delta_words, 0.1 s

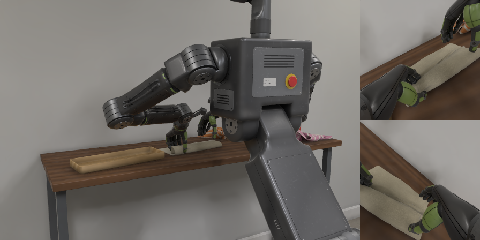R 128 319 1571, -11 99 -6, -64 -2 77, 78, tips 15 1 125, 21 94 125, 4 93 125, -13 94 122, -27 94 108. L 10 358 1438, 18 97 17, 48 7 -88, 20, tips 17 -32 124, 21 -72 125, 4 -63 126, -13 -63 121, -28 -65 109. Base. Camera 376, 0 16 99, 100 0 0

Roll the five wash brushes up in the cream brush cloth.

R left 6 up 1 near 17 tipnear 2 tipleft 2 close 1t500500500i500500500m500500500r500500500l500501500 L down 2 tipaway 0 close 15t498491497i500503500m501506499r500500500l500500500
